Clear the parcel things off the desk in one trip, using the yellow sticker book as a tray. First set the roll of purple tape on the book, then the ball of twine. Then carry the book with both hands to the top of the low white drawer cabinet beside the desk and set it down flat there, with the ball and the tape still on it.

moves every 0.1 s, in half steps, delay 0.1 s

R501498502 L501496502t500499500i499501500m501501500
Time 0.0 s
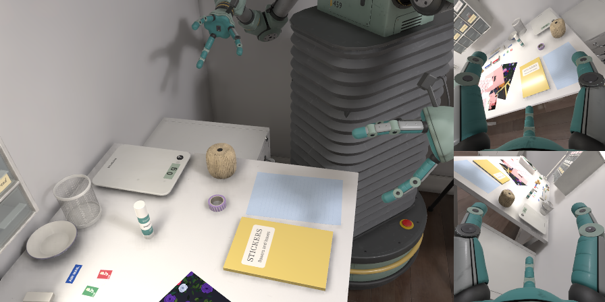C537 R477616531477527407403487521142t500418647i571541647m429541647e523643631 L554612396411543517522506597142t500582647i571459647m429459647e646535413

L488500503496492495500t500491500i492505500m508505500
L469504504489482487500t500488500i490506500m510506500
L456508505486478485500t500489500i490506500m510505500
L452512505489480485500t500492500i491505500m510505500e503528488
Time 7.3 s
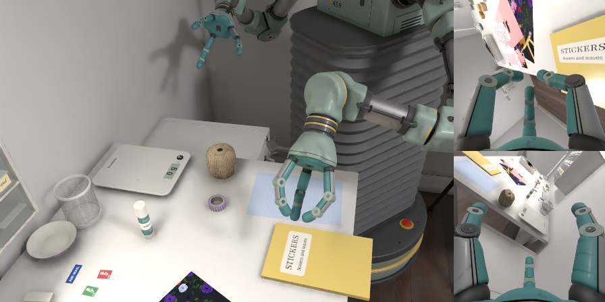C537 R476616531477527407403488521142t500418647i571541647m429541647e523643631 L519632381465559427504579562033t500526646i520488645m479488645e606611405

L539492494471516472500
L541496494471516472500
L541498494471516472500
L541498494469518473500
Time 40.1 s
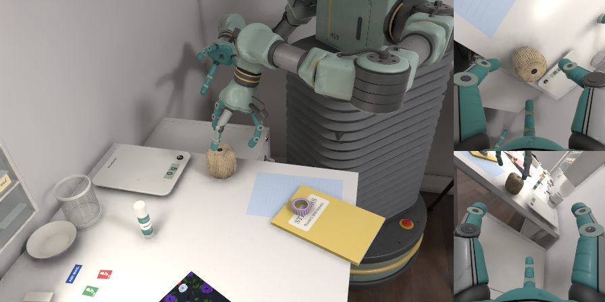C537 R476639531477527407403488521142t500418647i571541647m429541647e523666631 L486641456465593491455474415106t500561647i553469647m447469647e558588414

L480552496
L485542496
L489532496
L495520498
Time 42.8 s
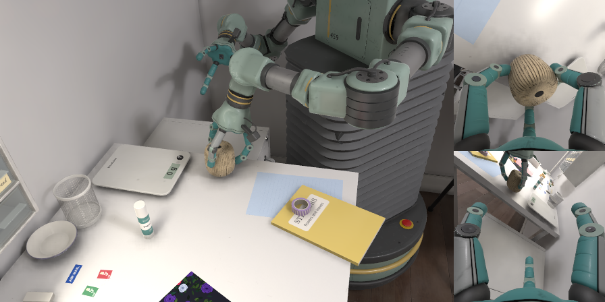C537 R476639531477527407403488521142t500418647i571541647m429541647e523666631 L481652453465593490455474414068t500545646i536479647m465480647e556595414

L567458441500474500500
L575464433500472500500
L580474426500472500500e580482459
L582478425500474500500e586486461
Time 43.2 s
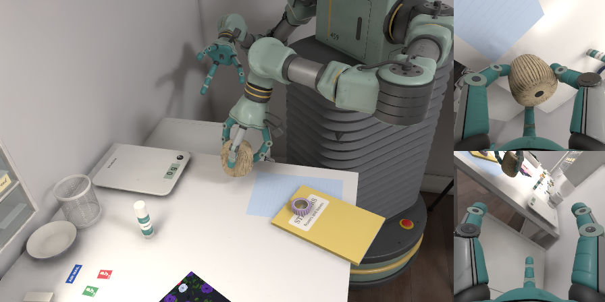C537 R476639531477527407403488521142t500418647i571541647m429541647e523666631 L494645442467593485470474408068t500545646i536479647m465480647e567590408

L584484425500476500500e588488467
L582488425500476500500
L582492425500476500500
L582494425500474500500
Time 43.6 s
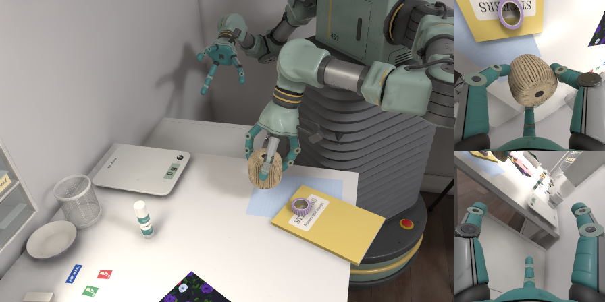C537 R476639531477527407403488521142t500418647i571541647m429541647e522666631 L509643427469593480486475404068t500545646i536479647m465480647e584588401

L582498425499474498500
L581502428499474498500
L578506432499472498500
L574510436500470500500
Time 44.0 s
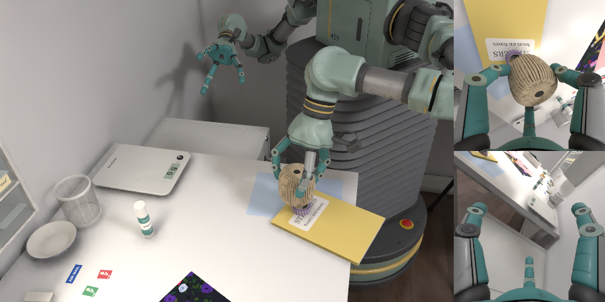C537 R476639531477527407403487521142t500418647i571541647m429541647e522666631 L525643412474593475502474403068t500545646i536479647m465480647e602589397

L561516447500470500500
L545520461500474500500
L525514479499482498500
hold
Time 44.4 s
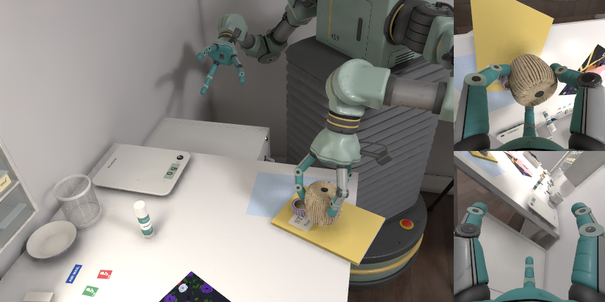C537 R477639531477527407403487521142t500418647i571541647m429541647e522666631 L536647402478593471520475405068t500545646i536479647m465480647e614592397

L502498499
hold
hold
L499514503
L496530506
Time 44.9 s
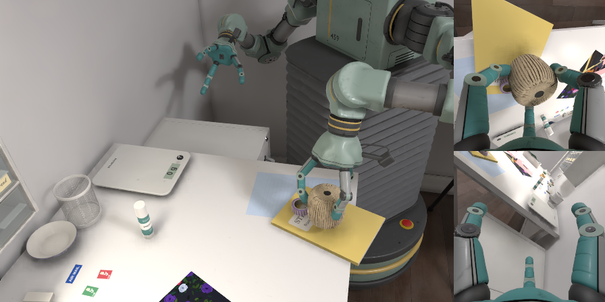C537 R476639531477527407403488521142t500418647i571541647m429541647e522666631 L536647402480593470522474406068t500545646i536479647m465480647e615592397

L496538506
L497530504t500492499i489507497m511506497
L501518502t500497499i496502499m504502499
Lt500501500i501500500m499500500
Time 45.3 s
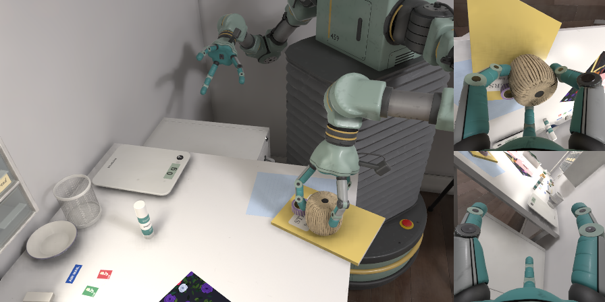C537 R476639531477527407403488521142t500418647i571541647m429541647e522666631 L535654402480593470522474406068t500545646i536479647m465480647e613595397

Lt500502500i502499500m498499500
Lt500503500i503498500m497498500
Lt500504500i504498500m497498500
Lt500510500i510494500m489494500
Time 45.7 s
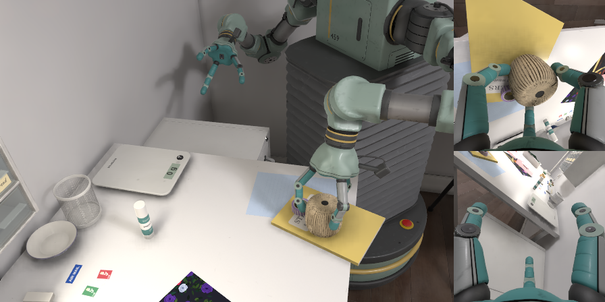C537 R477639531477527407403487521142t500418647i571541647m429541647e522666631 L535654402480593470522474406073t500548646i538478647m463479647e614595397

Lt500507500i509495500
Lt500503500
Lm497498500
Li501500500
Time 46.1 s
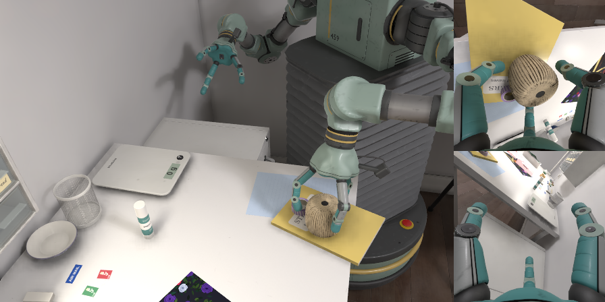C537 R476639531477527407403488521142t500418647i571541647m429541647e522666631 L535655402480593470522474406092t500556646i546473647m454474647e614595397

hold
hold
R512496474510490502500t500508500i493496500m507496500 L507472510
R524494444520480504500t500512500i490494500m510494500 L513446518e507470501
R536492417525474506500t500511500i490494500m510494500 L516424524
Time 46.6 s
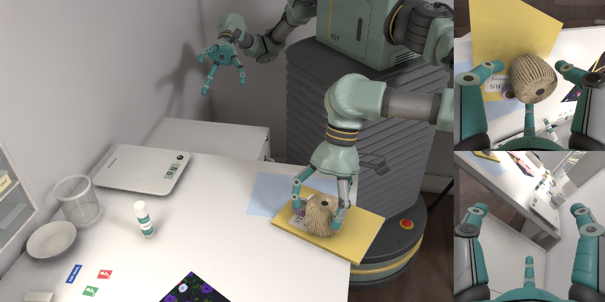C537 R478639528480530407402486517139t500423647i567539647m433539647e520666631 L536652403480593470522474406093t500555646i547473647m453473647e614595397

R542494402523476507500t500509499i491495499m509495499e400468415 L518414524t500496500i496502500m503502500
R547494393522478505500t500506500i491495500m509495500e408476395 L520406519t500488500i489506500m510506500
R549496390520480504500t500505500i491495500m509495500e421478380 L522406509504498503500t500488500m510506500
R549498390517480503500t500505500i490494500m510494500e429478374 L524420500510492506500t500488500i490506500m510506500
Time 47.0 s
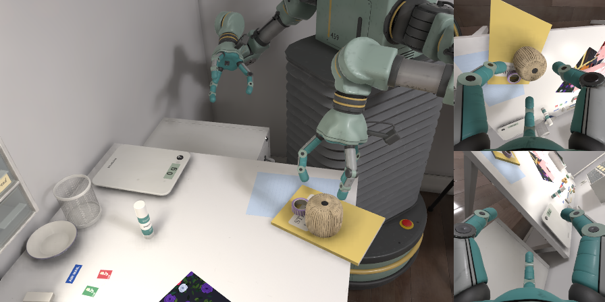C537 R485639512491542410402482501115t500434647i556532647m444532647e501659616 L539638407479593470522474406086t500551646i544475647m455475647e616587397

R549498390517482503500t500507500i490494500m510494500e441478371 L527438492517484512500m507503500
R549500390517484503500t500508500i490494500m510494500e451474370 L532458487520480515500t500489498i485509496m515508496
R550500392515484504500t500508500i490494500m510494500e463470371 L537472485523478516500t500498500i497501500m503501500
R550502392515484504500t500508500i490494500m510494500e475470373 L538488482523478516500t500492498i490506497m511506497
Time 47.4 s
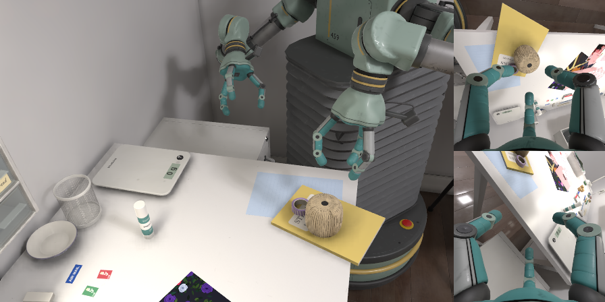C537 R495639488502554416403480485089t500443647i543525647m457525647e489655592 L544625405475594478533487406053t500536646i529483645m470483645e623585398

R548502393515484504500t500508500i490494500m510494500e484468374 L540500481521478516500t500477492i474515488m526515488
R548502391515484504500t500509500i495498500m505498500 L539512479521478516500t500495500i494504499m506504499
R548502391514484502500t500511500i495497500m505497500e490448387 L539522479521480516500t500507503i509495504m491495504
R548504391514484502500t500512500e495442392 L537532480523480516500
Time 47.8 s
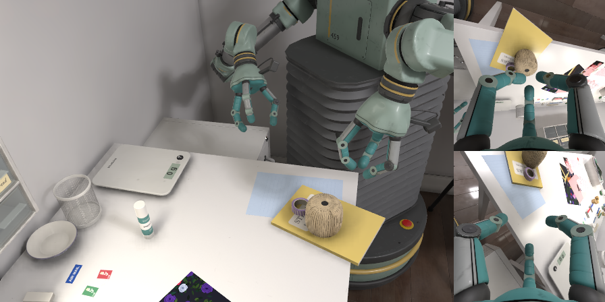C537 R503641469508561421405480475069t500451647i534520647m466520647e485648568 L551626402468594486545502411018t500521642i513492640m487492640e636590400

R547506393515484504500t500504499i493496498m507496498e498432394 L534540479523478516500
R548510393515482504500t500518495i475486490m525486490 L531550481521478516500
R547512393518482505500t500504499i496498499m504498499 L525558483521478516500m498499500
R548516395520480504500t500517496i485491494m515491494 L518564487521480516500
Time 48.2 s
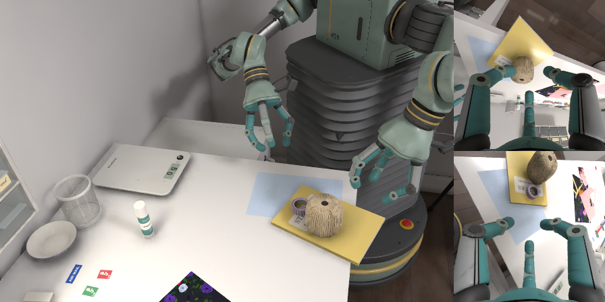C537 R512643448515569430409482462047t500463646i525515645m475515645e485636547 L557633398460591495556521420053t500535647i530483647m470483647e649595405

R545518399520478506500t500495503i513507505m487507505 L513566489520480515500
R537526416520480504500t500495502 L504564494517484512500
R529530435515484504500e543456428 L499556498511490508500
R516522464508490503500 L496534502
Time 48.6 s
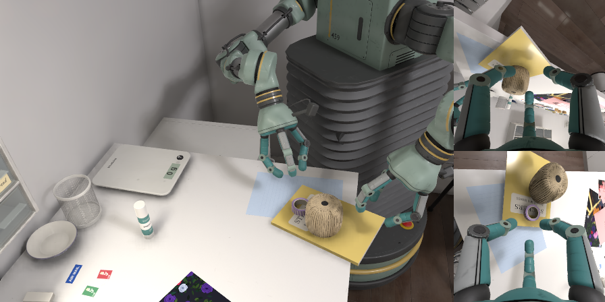C537 R522648427523580444417486446048t500467646i527515646m473515646e493625527 L559648395451587502563538432054t500535647i530483647m469482647e657598409

R505508487503496501500
Rm499501500 L500498504
R500496504
hold
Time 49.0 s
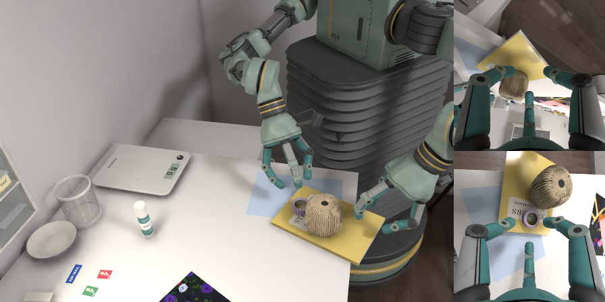C537 R523650424524581447419487443054t500465646i530517647m470517647e496622522 L558651395450586503563539433054t500535647i530483647m469482647e657598409

hold
hold
R500494504
hold
R502494504
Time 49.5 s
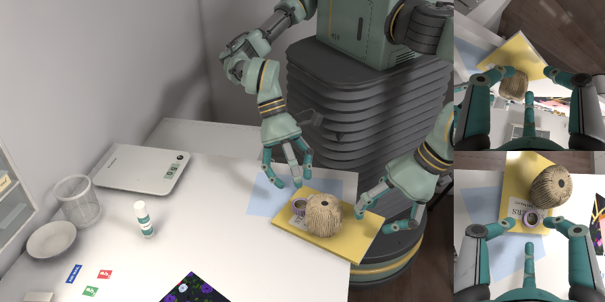C537 R523650424524581447419487443054t500465646i530517647m469518647e496622522 L559651395450586503563539433054t500535647i530483647m469482647e657598409

hold
hold
R503516501 L497514504
R504532498 L495530504500498500500
R505542497 L494538505
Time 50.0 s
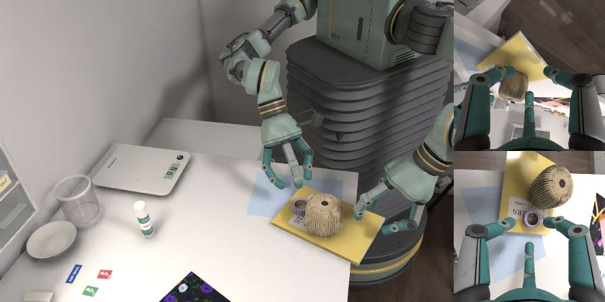C537 R523652424524581447419487443054t500465646i530517647m469518647e496622522 L558653395450586503563539433055t500535647i530483647m469482647e657598409

R505536497 L495534504
R504528500 L498528505
R504520500 L498520505
R506512499e505500496 L495510507
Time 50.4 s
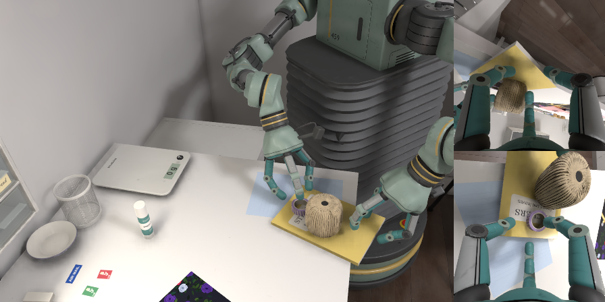C537 R524658423524581447419487443054t500465646i530517647m469518647e498626522 L557659396450586502564539434055t500535647i530483647m469482647e655598408

R509504496e503490492 L493502508
R510498493 L489498510
R513498494 L489498510
R511496495 L489498510
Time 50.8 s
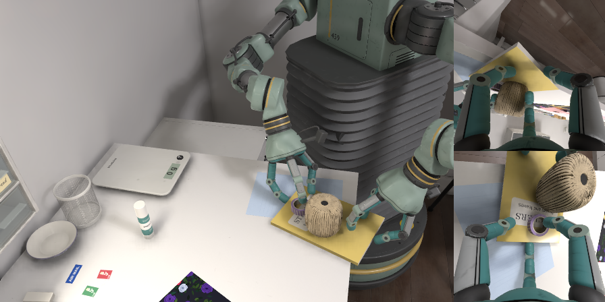C537 R525660422524581447418487444054t500465646i530517647m469518647e498626521 L556661397450586502564539434054t500535647i529483646m469482647e654598408

R511498495m500499500 L491498509i502499500
R511498495 L491498509
R511500495m503498500 L491498509t500496499i502499500
Lt500496499i499501500m502501499
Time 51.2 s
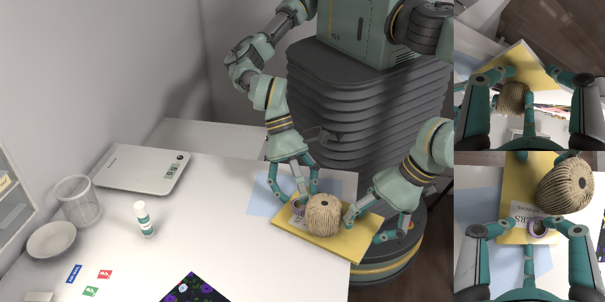C537 R526660421523582447418487444057t500465646i530517647m466519646e499625520 L555661398450587502564538434058t500540647i531482646m469482647e653598407

R510500497m506498500 Lt500491498i492505498m508505497
Lm508505498
Rm508497500
hold
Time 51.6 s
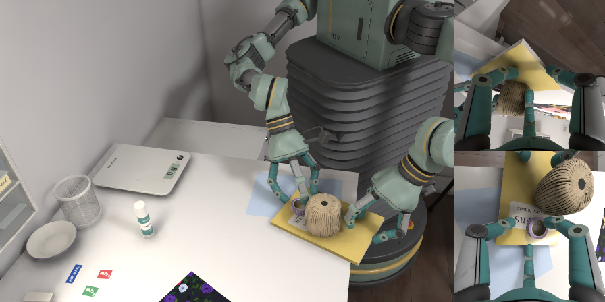C537 R526660421522582447418486444057t500465646i530517647m465519646e500625520 L554661398450587501564538434048t500540647i525486645m476486645e652598407

R509500500492496497500m509497500 L496498506499504507500t500495500i507496502m493496502
R506500504481492493500m510496500 L502496508497508517500t500494500
R505500506473492491500m511496499 L504496509496510524500t500493500
R506498508471492490500m512496499 L506496508496510529500t500491499
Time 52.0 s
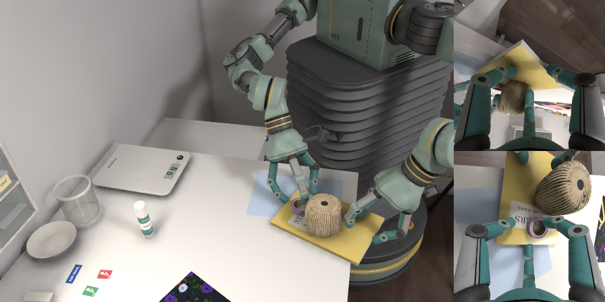C537 R526660421525578443419484444057t500465646i530517647m466519647e499627522 L555660398446584501561540431055t500541647i529483646m471484646e654598408

R508498507471492490500m512496499 L505496506497508530500t500490499
R508498507469494490500m512496499 L505496506499508529500t500489499
R508498507468494489500m513495499 L503496507499508529500t500489499
R508498507470494488500 L503496507499506529500t500488498
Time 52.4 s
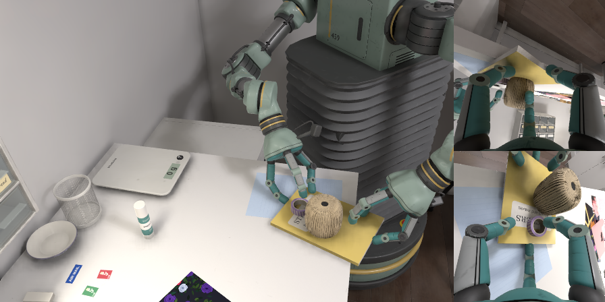C537 R526659422530565430420478445056t500465646i530517647m467520647e497637530 L556660398432573502550548428057t500539647i531482647m470483647e662599413

R507496505475494490500m513493498 L502494508499504525500t500488498
R510494502m513492497 L497492508t500488497
R511488499m513492497 L495486507499502507500t500488497e501508502
R513484498m514492496 L493482508t500488497e500508500
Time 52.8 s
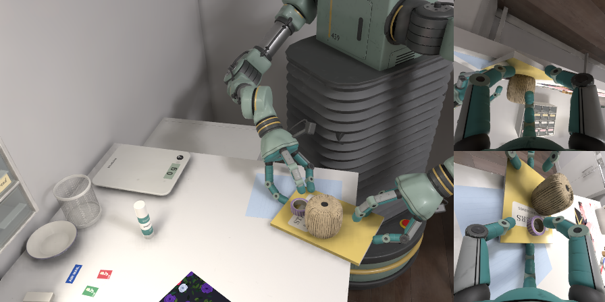C537 R525659423533555423419474447056t500465646i530517647m467520648e497645536 L557659398424565503542553427056t500537647i531482647m470483647e667600416

R513478498m514492496 L494478510t500488497
R513474498496498497500m515492496e508498489 L494476510
R513472498 L494474510
R513472498m515492495 L493472508t500488498
